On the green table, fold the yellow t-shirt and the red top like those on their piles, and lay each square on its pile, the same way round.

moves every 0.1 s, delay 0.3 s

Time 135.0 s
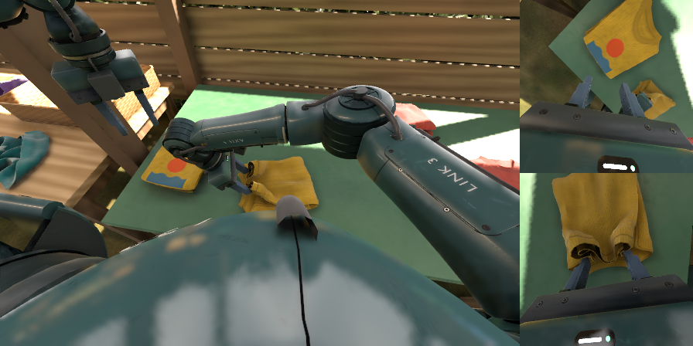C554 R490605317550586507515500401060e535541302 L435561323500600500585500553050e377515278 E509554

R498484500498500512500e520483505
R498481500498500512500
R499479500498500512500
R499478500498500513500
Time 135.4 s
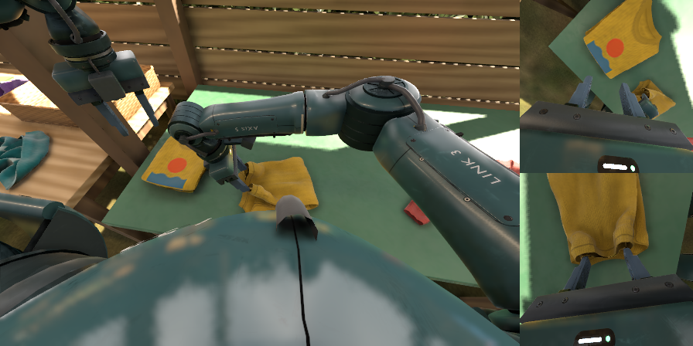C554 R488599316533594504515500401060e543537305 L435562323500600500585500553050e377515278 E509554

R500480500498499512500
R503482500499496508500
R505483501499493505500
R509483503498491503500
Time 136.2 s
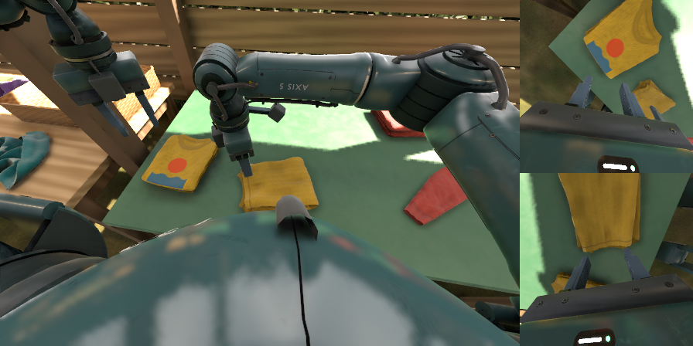C554 R492584318511599502528499404060e561530306 L435562323500600500585500553050e377515278 E509554

R526487508499492502500
R527488508499492502500
R527489508499493502500
R528491508499494502500
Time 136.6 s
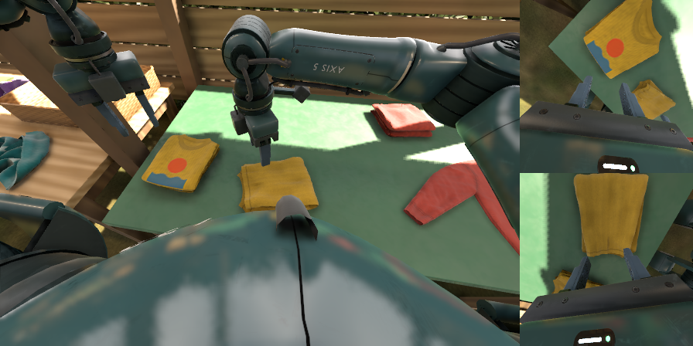C554 R502577321507600502539499408060e572528304 L435562323500600500585500553050e377515278 E509554

R528492508499494502500
R527493508499494501500
R525494508499495501500
R524494508500495501500
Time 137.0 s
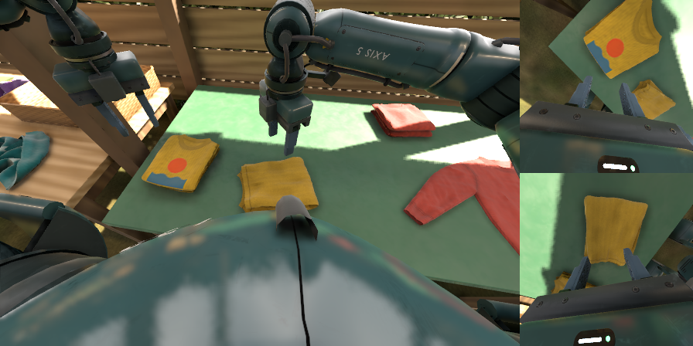C554 R515573324503600501549499413060e584528301 L435562323500600500585500553050e377515278 E509554

R524494507500495501500
R523495507499496501500
R521496506499496501500
R513498504
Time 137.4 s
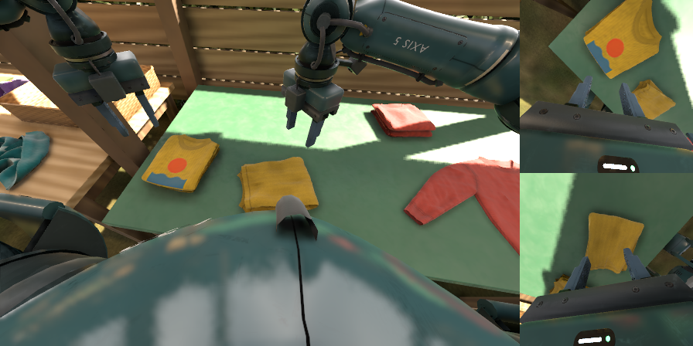C554 R525570328501600500556500417060e592528297 L435562323500600500585500553050e377515278 E509554

R505499501
hold
hold
R508499499500498500500 L509502500500501500500
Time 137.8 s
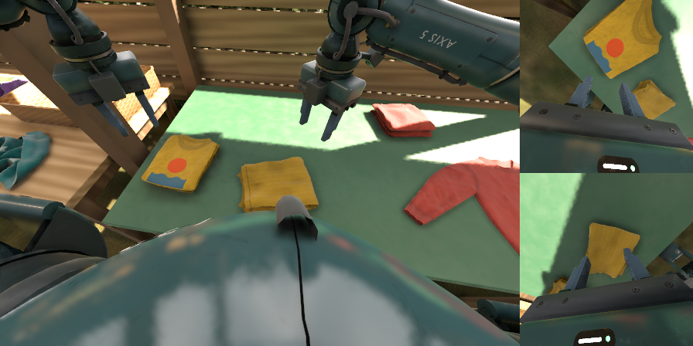C554 R531569330500600499559499419060e597528295 L435562323500600500585500553050e377515278 E509554

R516499497500495500500 L517503500500502501500
R520499496500494500500 L521504500499503501500
R521498495500494500500 L521504500499503501500
R522497495500494500500 L522505500500503501500
R525497494500493500500 L524505500500504501503
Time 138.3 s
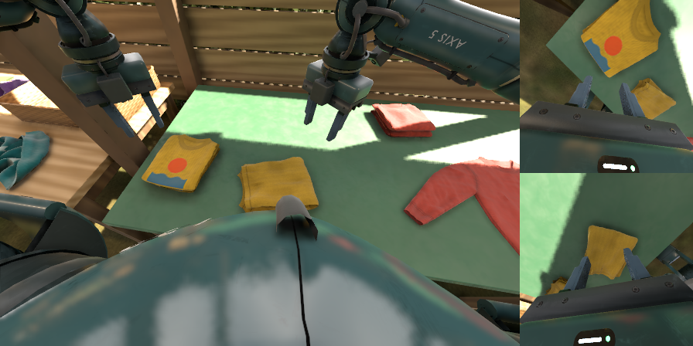C554 R536569329500600500562500422060e601528292 L440562323499600499586501551050e380512282 E509554

R528497494500492500500 L525506500499504501500e519486517
R530497493500491500500 L526506500499504501500
R532497492500490500500 L529506500500504501500
R534497491500490499500 L531508500500504501500
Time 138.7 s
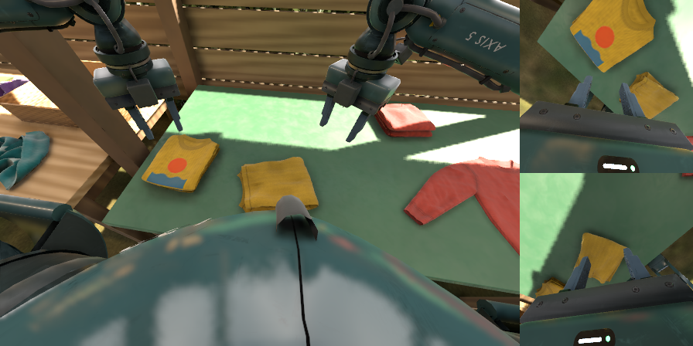C554 R546568327500600500570500429060e609529286 L450565324497600499589503546053e387507290 E509554

R535497490500490499500 L532509500499504502500
R536496489500489500500 L533509500499505502500
R537496489500489500500 L536510500500505501500e535492520
R537497489500489500500 L537511500500505501500
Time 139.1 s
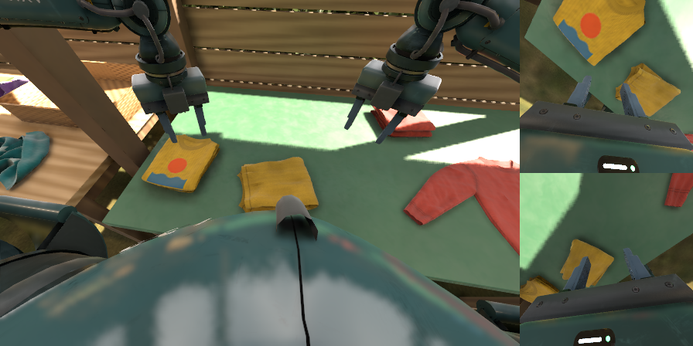C554 R561566323500600500580500440060e619530276 L463568324495600498591506541053e399503299 E509554

R536497490500489500500 L537511500499506502500
R534496490500489499500 L539512499499506502500
R532496490499489499500 L542512499499505502500
R530497490499490499500 L545512499499504503500e550502514
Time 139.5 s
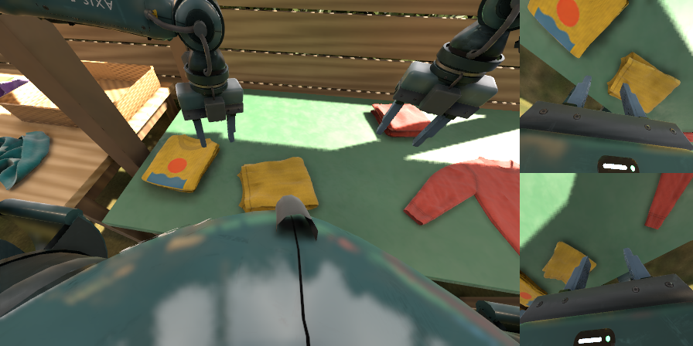C554 R577565318499600501589501454060e627531263 L478572324491600497594509533053e415501308 E509554

R528498490500491500500 L547513499500504503500e554503511
R525497490500491500500 L549513499500504503500e554508508
R522497491500492500500 L548512499499504503500e553512505
R521498492500493499500 L545513499499504502500e550513501
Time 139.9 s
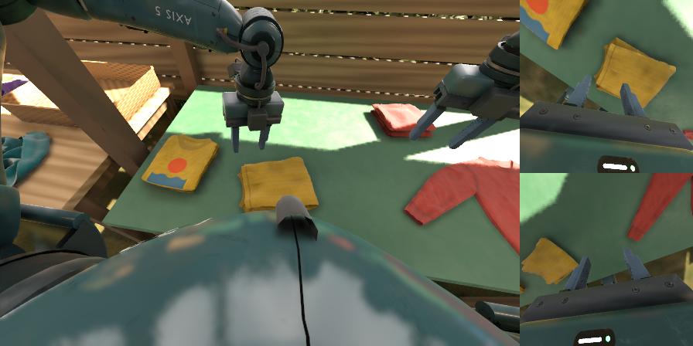C554 R592563314500600500596500471060e631532253 L500578324486599497596515525053e437502315 E509554

R519498493500493499500 L541513499500504502500
R516498494500494500500 L536514498500503503500
R510499496500496500500 L529514499500503502500
L522514500500503502500
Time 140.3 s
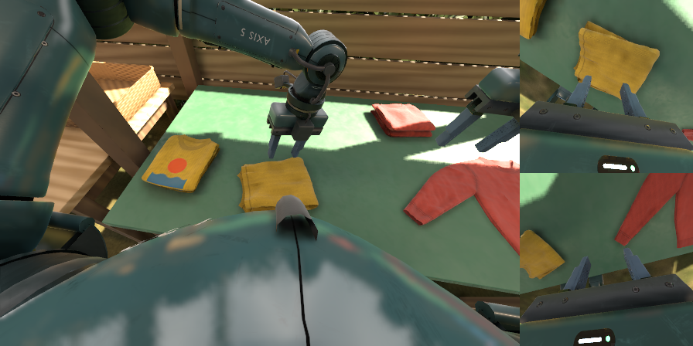C554 R601562310500600500598500482060e633532246 L520584323481598496596520519053e460508316 E509554

L515515500500503502500
L510515500500503502500
L505515500500502502500
L502517500
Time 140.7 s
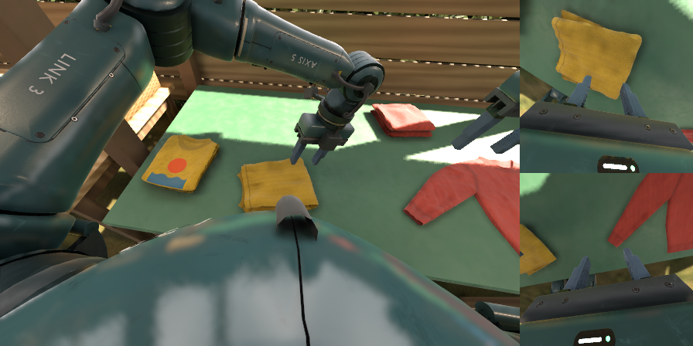C554 R604562309500600500599500486060e633532244 L530590323477597496596523516053e473515314 E509554

L501519500500501501500
L500521500
L500522500500500501500
L500521500500500501500
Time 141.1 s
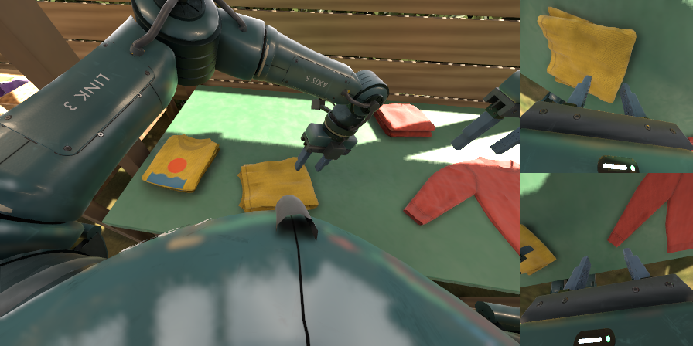C554 R604562309500600500599500486060e633532244 L532597323474597496596526513053e477520314 E509554

L500513500500500501500
hold
hold
L500502500
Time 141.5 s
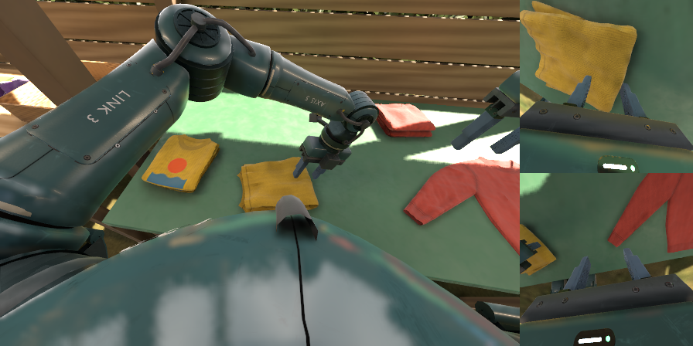C554 R604562309500600500599500486060e633532244 L532606323473596496595528513053e479526313 E509554

L501504500
L501506500
L501506500
L502507500e499510501
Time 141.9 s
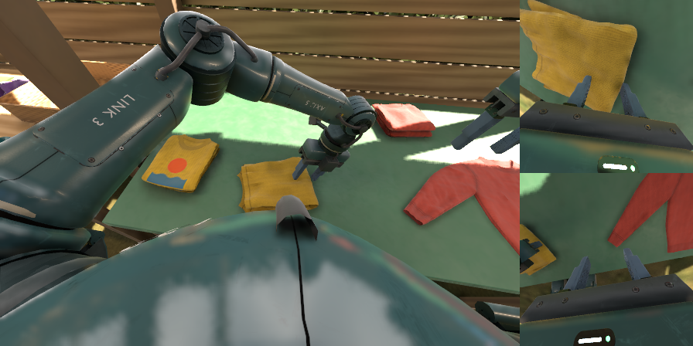C554 R604562309500600500599500486060e633532244 L532607323472596496595528513053e479526313 E509554

L502508500e499511501
L502508500e500509500
L502507501
L501506500
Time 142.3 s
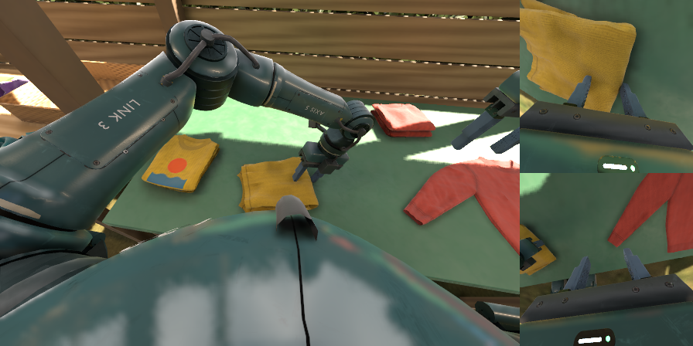C554 R604562309500600500599500486060e633532244 L533610323473596496595528513053e480530314 E509554

L501504500
hold
L500501500
hold
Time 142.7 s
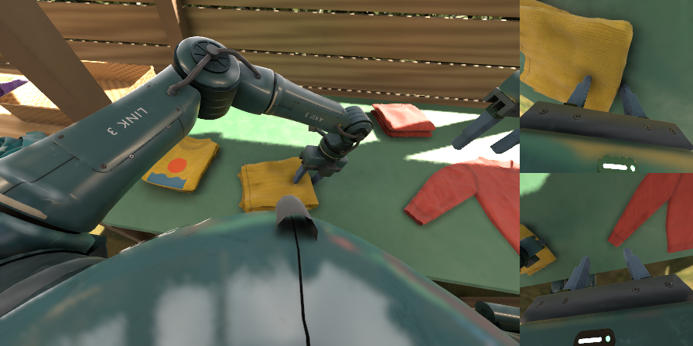C554 R604562309500600500599500486060e633532244 L533613323472596496595528513053e480532313 E509554

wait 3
L500501500
hold
L499502500
L499502500
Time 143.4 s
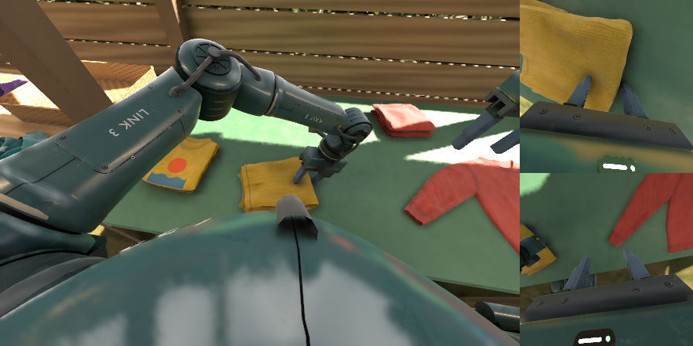C554 R604562309500600500599500486060e633532244 L533613323472596496595528513053e480532313 E509554

L499503500500500500503
hold
hold
L500502500500500500494
hold
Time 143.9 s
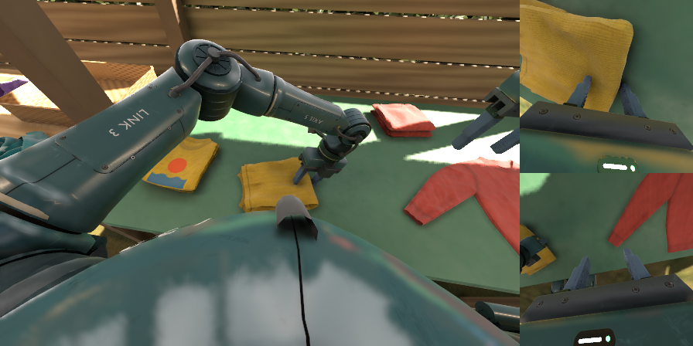C554 R604562309500600500599500486060e633532245 L533613323473596496595527513055e480532314 E509554

hold
hold
L499502500500500501495
hold
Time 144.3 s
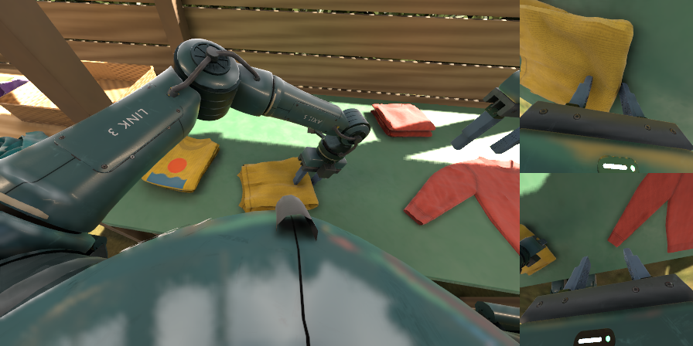C554 R604562309500600500599500486060e633532244 L533614323473596497595527513049e480532314 E509554

L499502500500500500494
L498502500
hold
hold
